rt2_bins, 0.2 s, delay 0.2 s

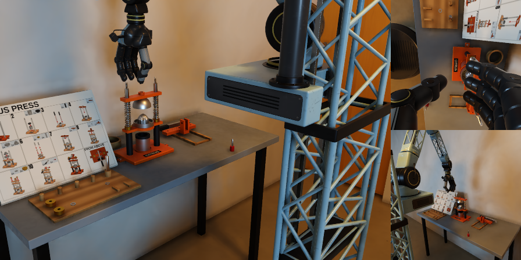R 579 151 344, 6 0 -100, 100 -1 6, 29, tips 0 -27 176, 30 25 178, 0 25 178, -30 25 178. Base. Camera -520 963 629, 66 -67 -34, -71 -71 1

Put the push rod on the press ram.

0 129 165 123 128 128 129 207 128 128 128 128 128 128 128 128 128 128 128 128 128 128 128
